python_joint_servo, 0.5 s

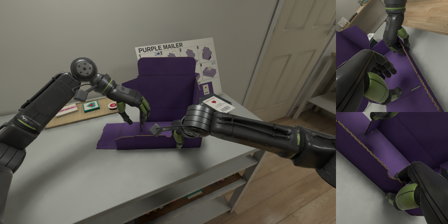R joints 84 14 -87 99 53 -75 63, 484 69 17, -1 -1 -100, 90 43 -2, 0, tips 16 39 124, 21 52 124, 4 50 124, -12 47 122, -27 50 109. L joints 62 51 -40 92 103 -84 -41, 491 221 97, 3 -13 -99, -26 96 -13, 30, tips 15 -24 124, 21 -69 125, 4 -69 126, -12 -70 121, -28 -72 109. Torso joints 255. Base. Head 13 37. Camera 104 19 457, 77 18 -61, 22 -97 0
right.servo_j([1.470, 0.246, -1.517, 1.727, 0.926, -1.303, 1.094])
right.gripper.move(0.000)
right.move_thumb(0.016, 0.039, 0.124)
right.move_index(0.021, 0.052, 0.124)
right.move_middle(0.004, 0.050, 0.124)
right.move_ring(-0.012, 0.047, 0.122)
right.move_little(-0.027, 0.050, 0.109)
left.servo_j([1.083, 0.896, -0.694, 1.601, 1.794, -1.462, -0.709])
left.gripper.move(0.030)
left.move_thumb(0.015, -0.024, 0.124)
left.move_index(0.021, -0.069, 0.125)
left.move_middle(0.004, -0.069, 0.126)
left.move_ring(-0.012, -0.070, 0.121)
left.move_little(-0.028, -0.072, 0.109)
torso.move(0.255)
base.move(0.000, 0.000, 0.000)
head.move(0.225, 0.653)

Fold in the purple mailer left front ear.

right.servo_j([1.455, 0.242, -1.532, 1.718, 0.918, -1.295, 1.093])
right.move_thumb(0.019, 0.073, 0.106)
right.move_index(0.020, 0.036, 0.117)
right.move_middle(0.005, 0.043, 0.120)
right.move_ring(-0.012, 0.046, 0.121)
right.move_little(-0.027, 0.051, 0.109)
left.servo_j([0.839, 1.302, -0.551, 1.980, 2.036, -1.324, -0.704])
left.move_thumb(0.015, -0.025, 0.124)
left.move_middle(0.004, -0.069, 0.125)
left.move_ring(-0.012, -0.069, 0.121)
head.move(0.226, 0.654)
